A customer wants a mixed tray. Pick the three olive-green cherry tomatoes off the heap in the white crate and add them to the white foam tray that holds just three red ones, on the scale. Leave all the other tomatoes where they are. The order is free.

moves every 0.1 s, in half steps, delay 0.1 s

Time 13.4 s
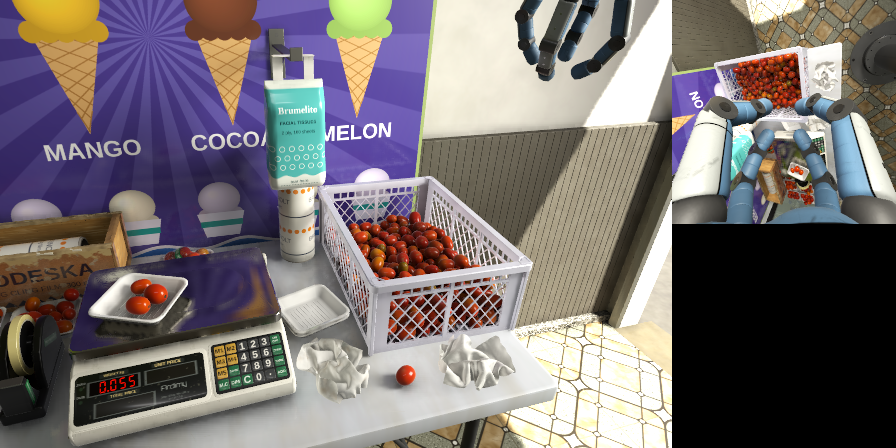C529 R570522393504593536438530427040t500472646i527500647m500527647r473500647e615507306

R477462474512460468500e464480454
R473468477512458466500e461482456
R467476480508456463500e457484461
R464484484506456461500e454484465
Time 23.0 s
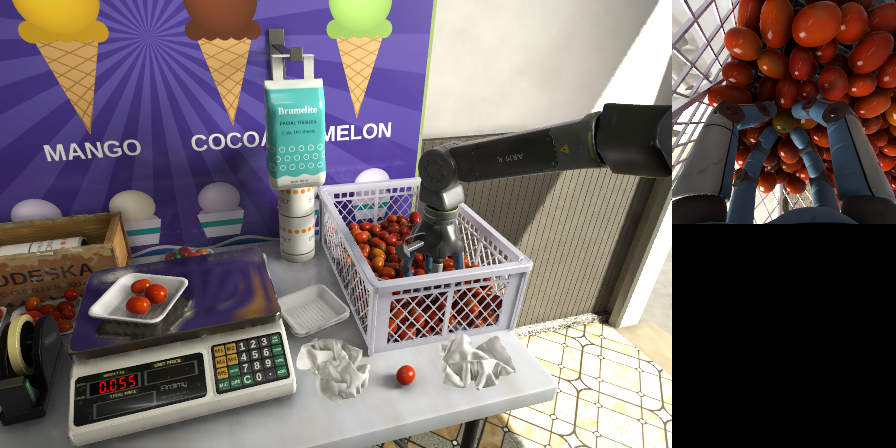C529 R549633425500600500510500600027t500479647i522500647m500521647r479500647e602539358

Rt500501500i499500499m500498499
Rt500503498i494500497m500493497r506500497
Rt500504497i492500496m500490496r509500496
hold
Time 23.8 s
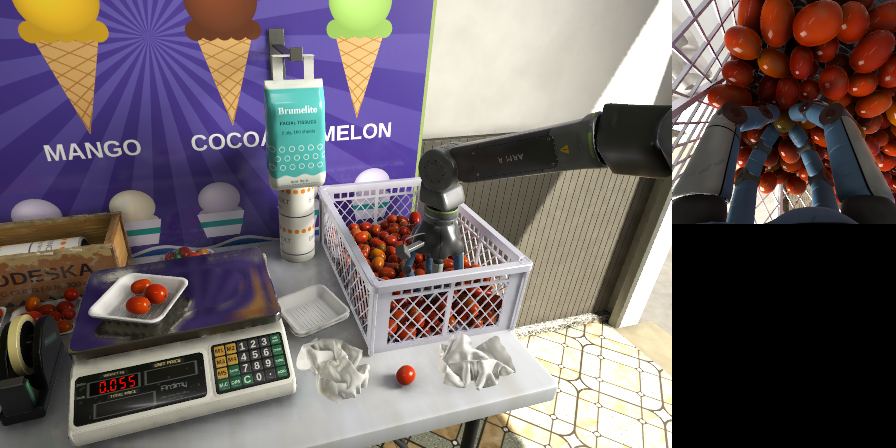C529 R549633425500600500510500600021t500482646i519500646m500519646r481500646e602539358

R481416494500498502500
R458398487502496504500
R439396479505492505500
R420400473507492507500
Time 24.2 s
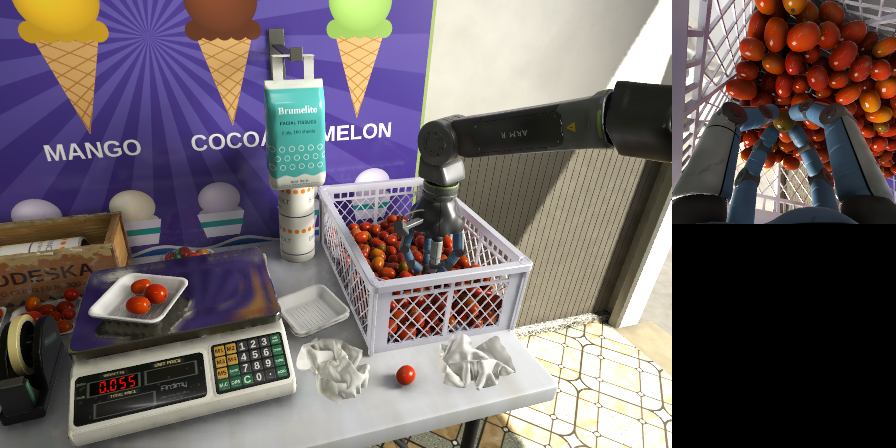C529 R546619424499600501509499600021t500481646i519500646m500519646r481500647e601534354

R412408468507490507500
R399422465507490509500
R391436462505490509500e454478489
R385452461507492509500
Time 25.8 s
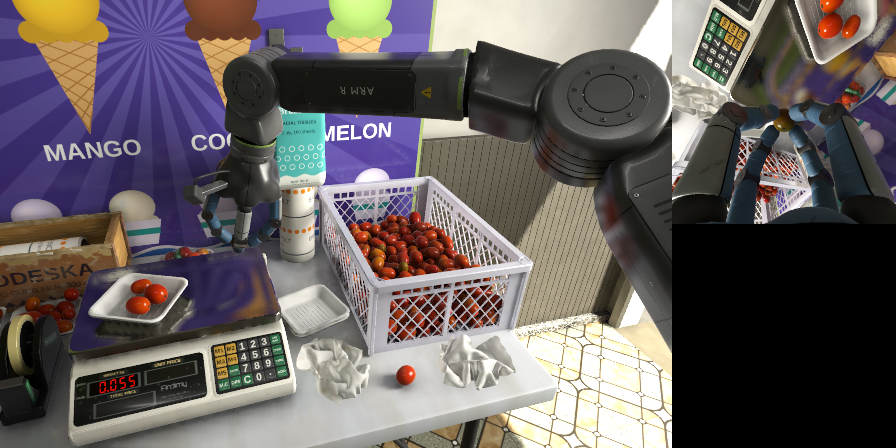C529 R462591397477596515487481597022t500482646i519500646m500519646r481500647e560532351

R385492461507492507500t500504498m499494498r506500497
R404492467507494507500t500503498i496501499m499495498r505500497
R429494476505494505500
R460496486504496504500
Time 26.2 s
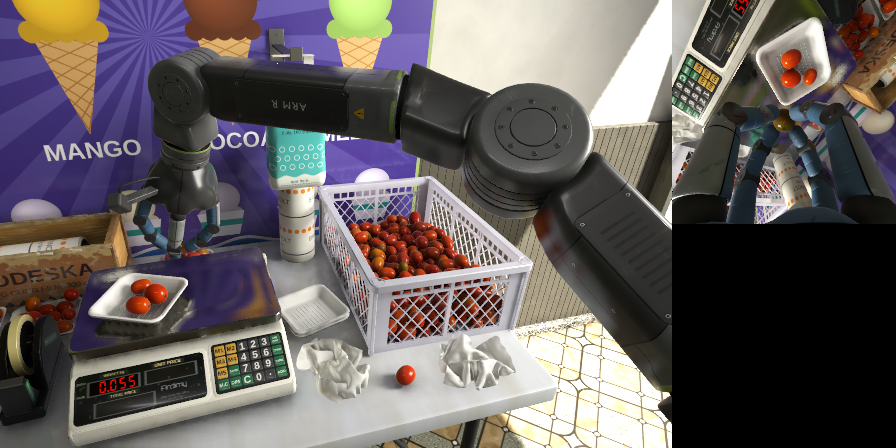C529 R440589390472594518483477596022t500482646i519500646m500519646r481500646e543539347

R483500494
hold
hold
hold
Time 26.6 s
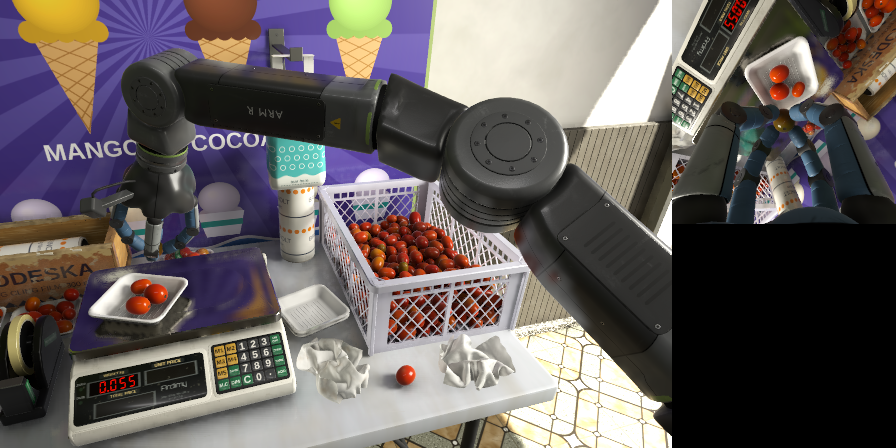C529 R435589388470594519482475595022t500482646i519501646m500519646r481500646e539541345

R494504501494508503500
R488510499489516505500
R482516498483524508500
R480520498479526510500
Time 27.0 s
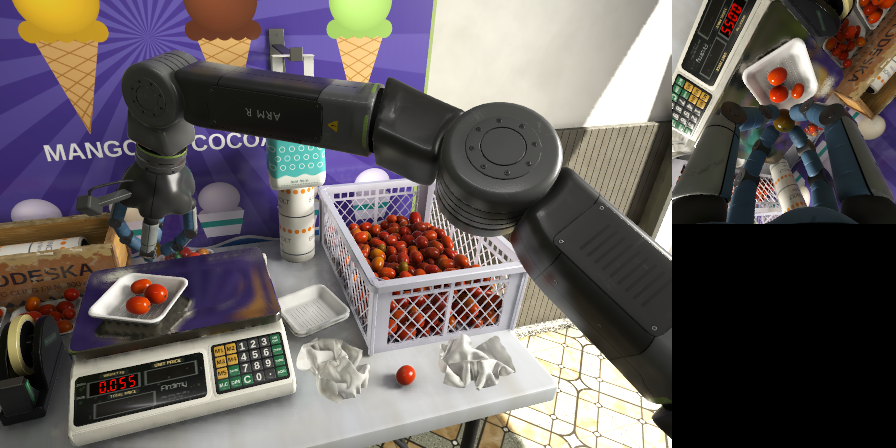C529 R434590388470594517488479597022t500482646i519501646m500519646r481500646e538542345

R476522499477530511500
R476522499475530511500
R475522497475532511500
R475522497475532513500
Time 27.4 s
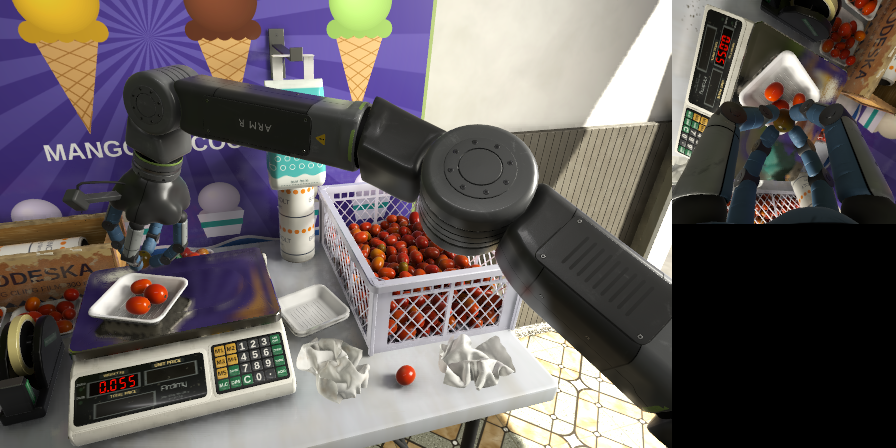C529 R430594387466594509507493599022t500482646i519501646m500519646r481500646e534547345

R475522497475532513500
R476522499477530511500
R476522499477530511500t500503499i496499498m500495498r505501498
R475524497477530511500
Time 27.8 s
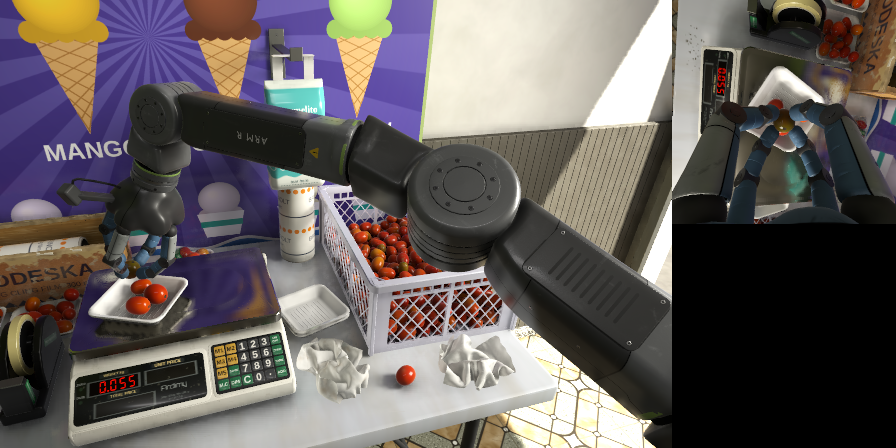C529 R425598387460592502527510596022t500482646i519501646m500519646r481500646e532552345

R478524499475532513500
R480526498477530511500
R478536499483522508500
R475548497491512505500
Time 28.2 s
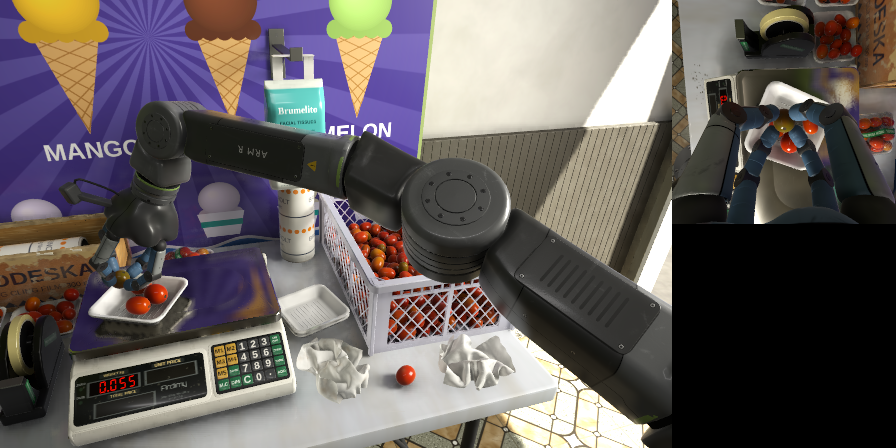C529 R421602387454589497544525586022t500482646i519500646m500519646r481500646e531556346

R479546496
R488534499
R494524499500500500500
R496522500
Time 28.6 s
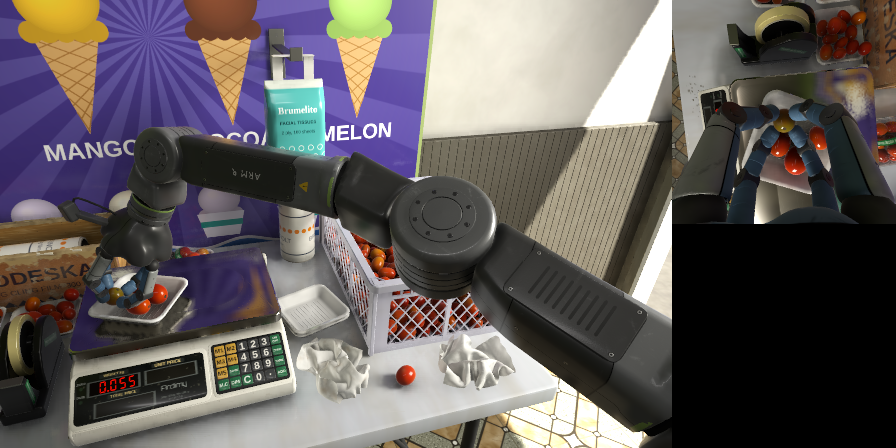C529 R417610386452588496546529584022t500482646i519500646m500519646r481500646e528561346

R498514500
hold
R500500500
hold
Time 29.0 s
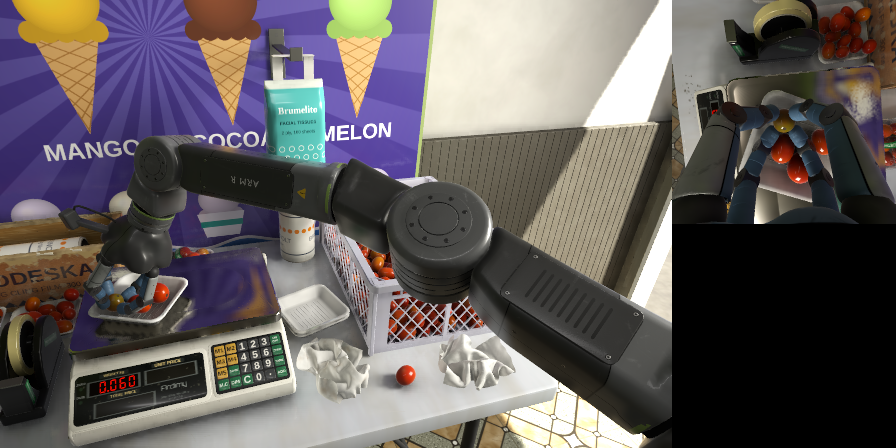C529 R417612386452588496546529584022t500482646i519500646m500519646r481500646e528562346

hold
Ri496501498
hold
hold
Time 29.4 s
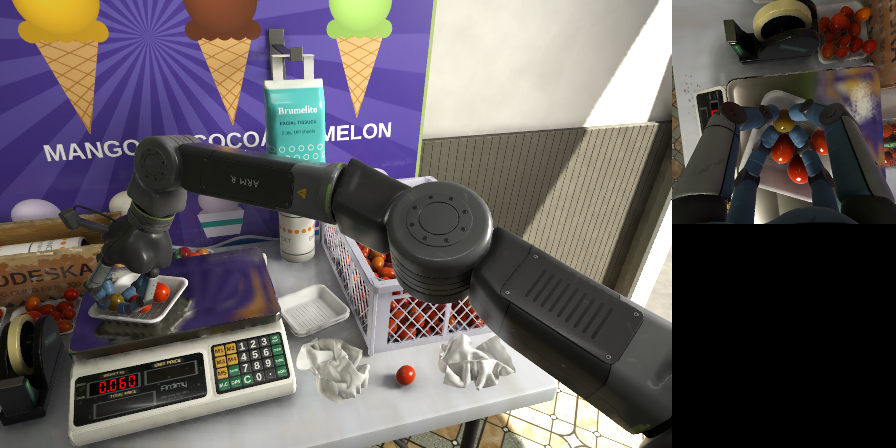C529 R417612386452588496546529584022t500482646i519500646m500519646r481500646e528562346

hold
hold
hold
hold
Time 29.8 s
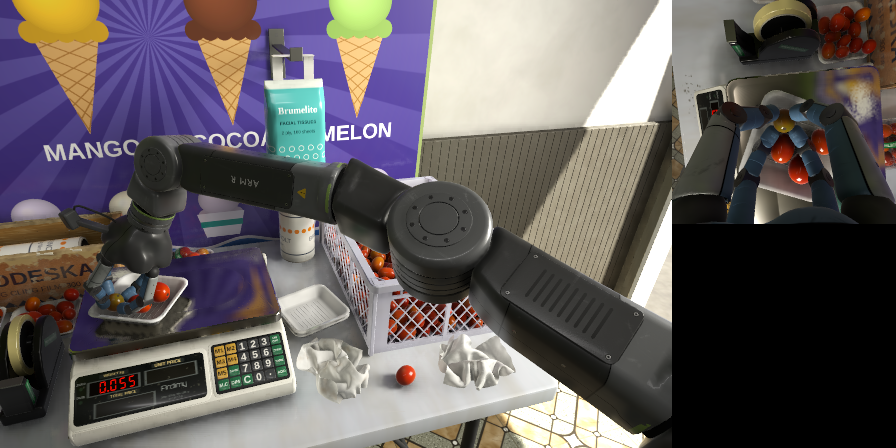C529 R417612386452588496546529584022t500482646i519501646m500519646r481500646e528562346

hold
hold
hold
hold
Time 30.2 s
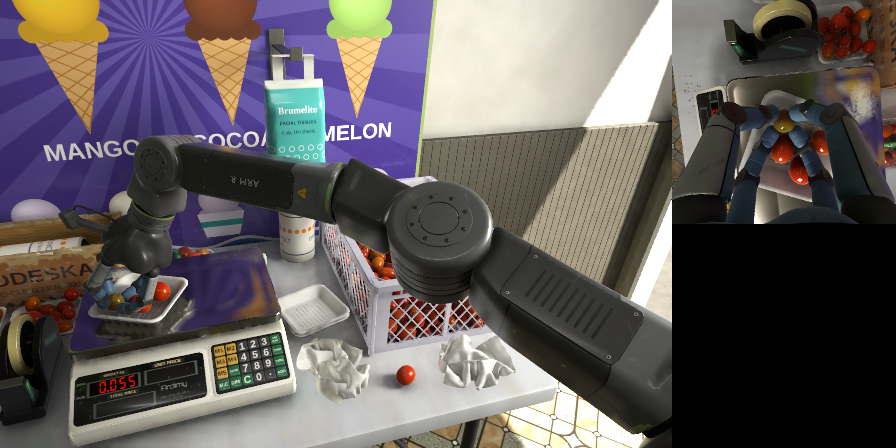C529 R417612386452588496546529584022t500482646i519501646m500519646r481500646e528562346

hold
hold
hold
hold
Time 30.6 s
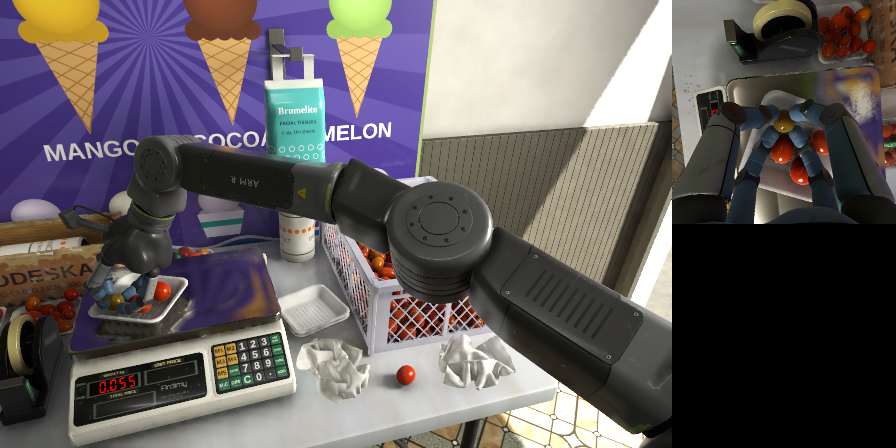C529 R417612386452588496546529584022t500482646i519501646m500519646r481500646e528562346

Rt500502499r504500499
Rt500501500i499500500m500498500r501500500
Rt500499500i501500500m500501500r499500500
Rt500499500m500501500
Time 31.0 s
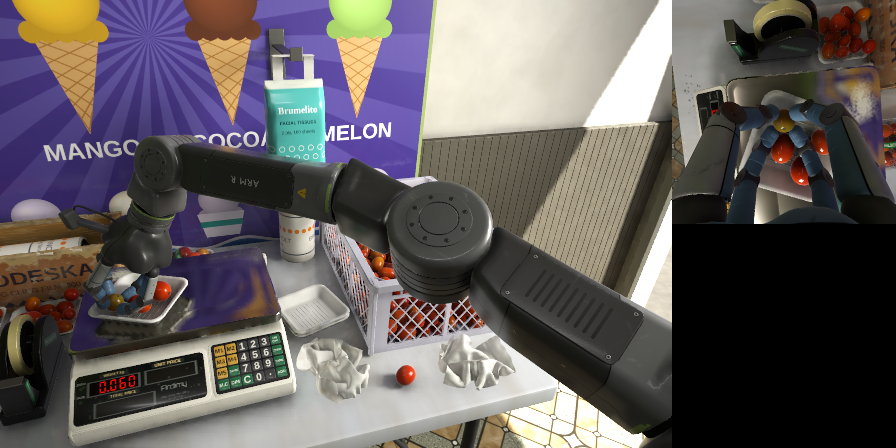C529 R417612386452588496546529584023t500481646i519500646m500520647r480500647e528562346

Rt500498500i502500500m500502500r498500500
Rt500497500i503500500m500503500r498500500
Ri503500500r497500500
hold
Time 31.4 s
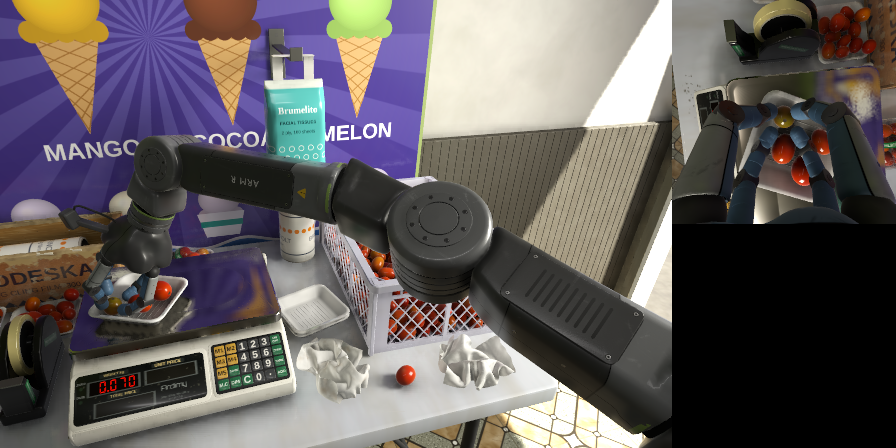C529 R417612386452588496546529584028t500478646i522500646m500522647r478500646e528562346

hold
hold
hold
hold
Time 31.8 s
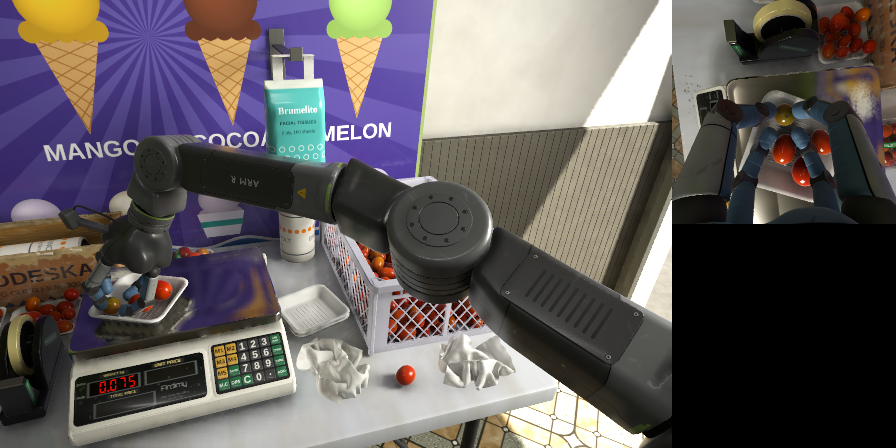C529 R417612386452588496546529584030t500478646i523500646m500523647r477500646e528562346

hold
hold
hold
hold
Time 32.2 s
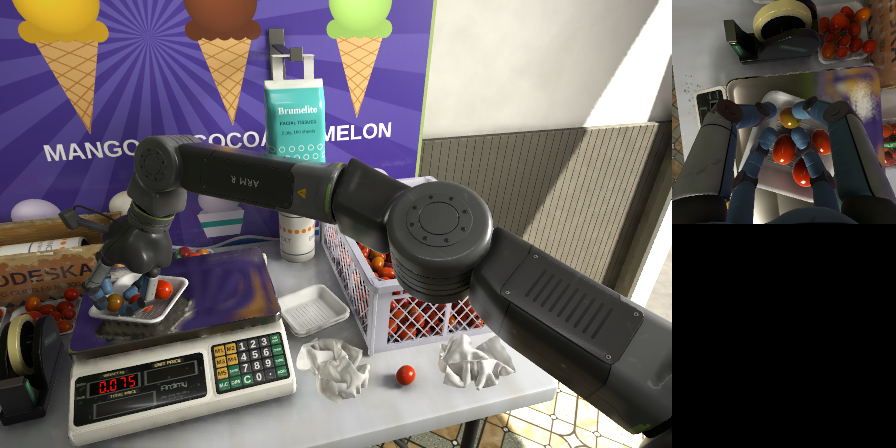C529 R417612386452588496546529584030t500478646i523500646m500523647r477500646e528562346

hold
hold
hold
hold
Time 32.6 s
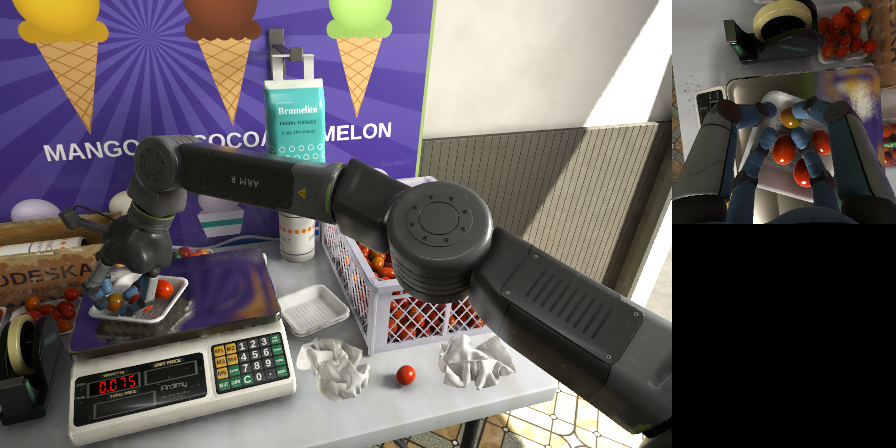C529 R417612386452588496546529584030t500478646i523500646m500523647r477500646e528562346

hold
hold
hold
hold
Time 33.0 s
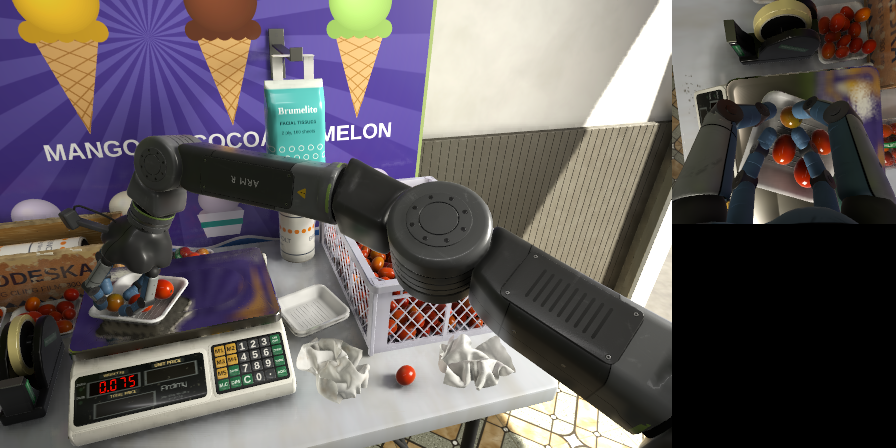C529 R417612386452588496546529584030t500478646i523500646m500523647r477500646e528562346

hold
hold
hold
hold
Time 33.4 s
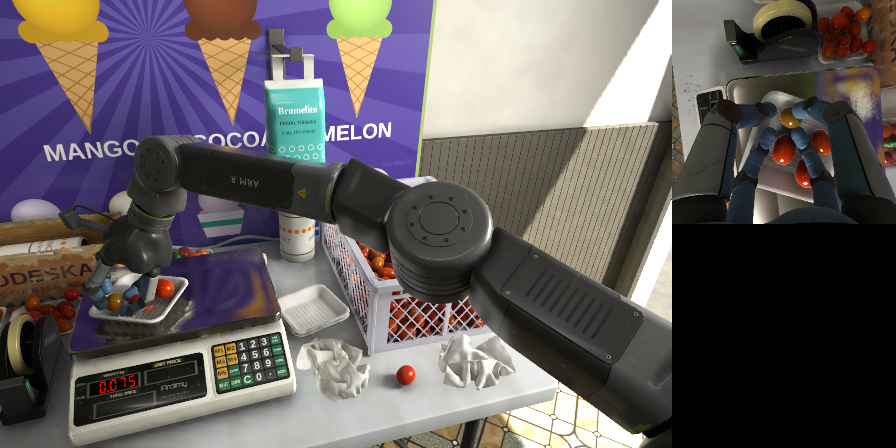C529 R417612386452588496546529584030t500478646i523500646m500523647r477500646e528562346

hold
hold
hold
hold
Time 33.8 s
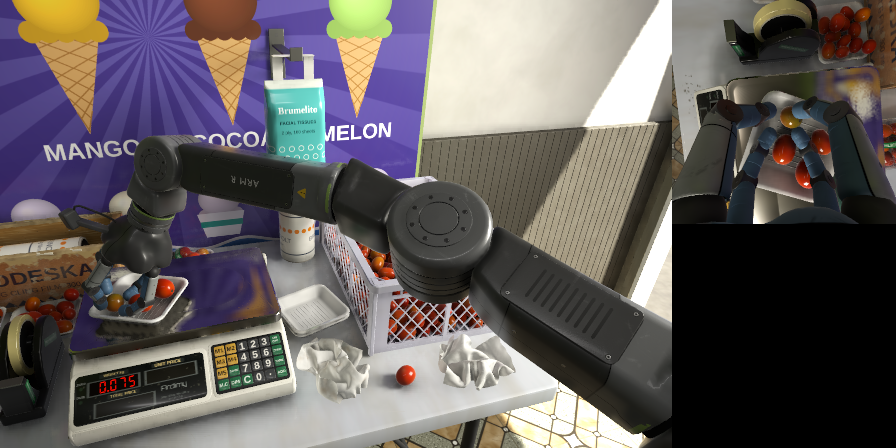C529 R417612386452588496546529584030t500478646i523500646m500523647r477500646e528562346

R504478500t500497500i503500500m500503500r498500500
R512456503t500496500r497500500
R541440507500502498500i503500500m500503500e544442519
R574446512500502496500r498500500
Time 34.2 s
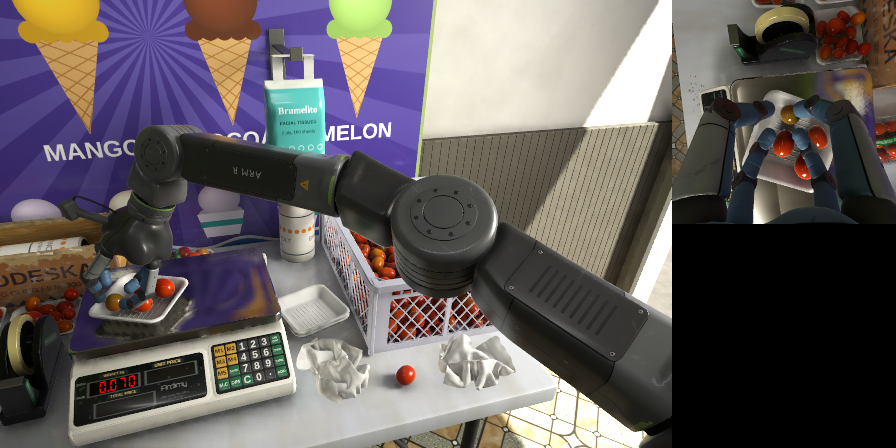C529 R418607386452588497546529584035t500474646i525500646m500526647r475500646e529560346

R607464518499506492500
R619484518499506490500t500499500
R625494520499508488500
R627496520498506486500
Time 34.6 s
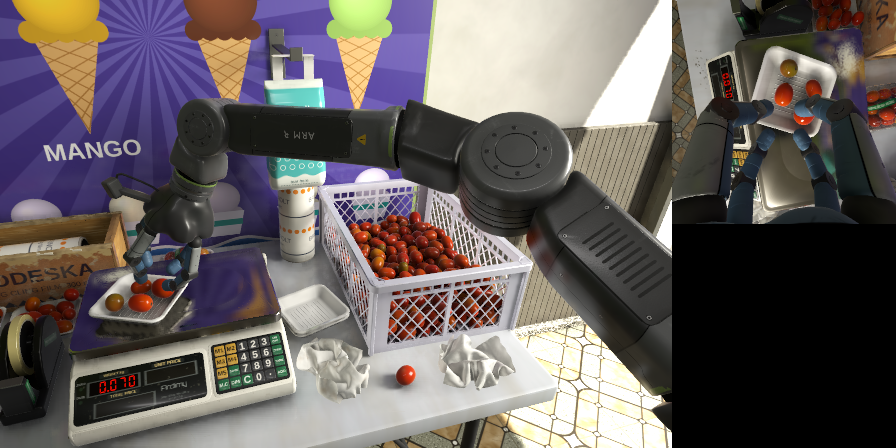C529 R437601389456590498550526582038t500473646i526500646m500527647r473500646e546546353

R627496520496506486500
R625498520496506486500e589450500
R625498520498508486500
R625498520498508486500
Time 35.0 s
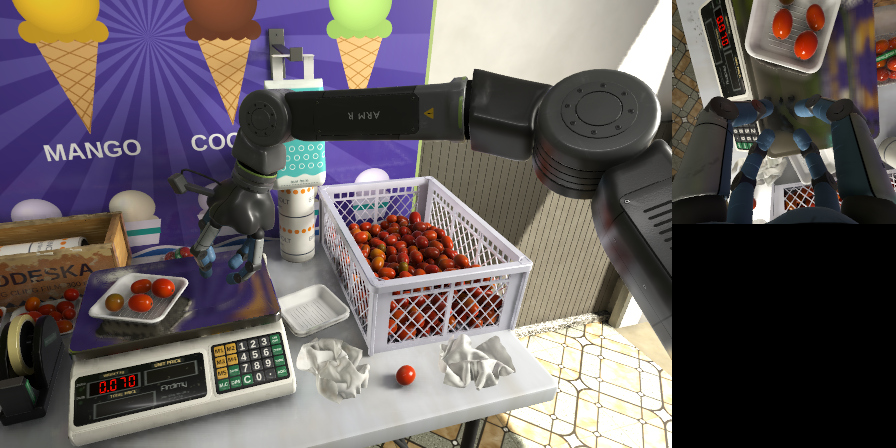C529 R460601393463593499556523580038t500473646i526500646m500527647r473500647e564536355

R625498522498508486500
R625496522498508486500
R623496522498506486500
R624496526498506486500
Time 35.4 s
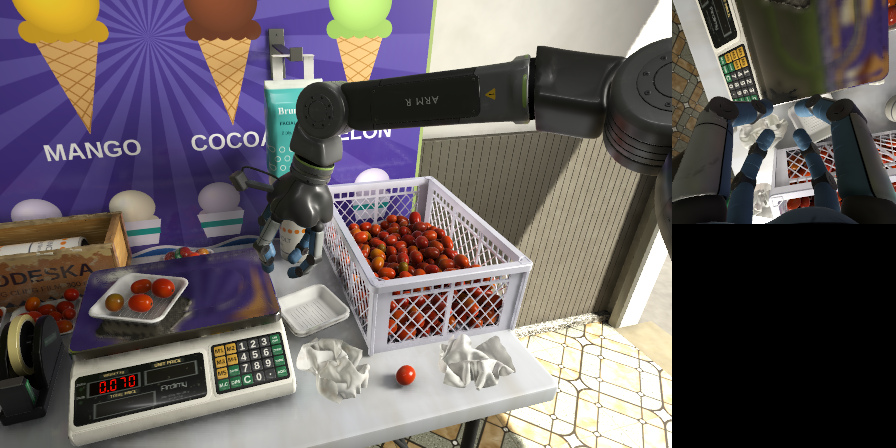C529 R484600396471596500562519576038t500473646i526500646m500527647r473500647e579529352

R621498534498508486500
R620498544498508486500e548484482
R611498558499508488500e535494490
R603500573499508488500
